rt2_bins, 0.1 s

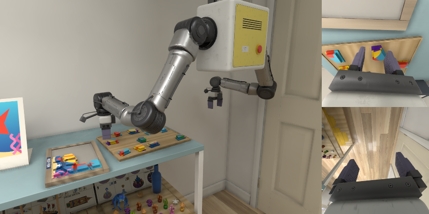R 338 -356 940, 0 0 -100, 0 -100 0, 94. L 371 472 923, 0 0 -100, 93 -38 0, 50. Base. Camera -565 893 1287, 75 -62 -23, -64 -77 -2

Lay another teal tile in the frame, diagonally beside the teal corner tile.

0 128 128 128 128 128 128 0 130 120 127 128 128 143 120 128 128 128
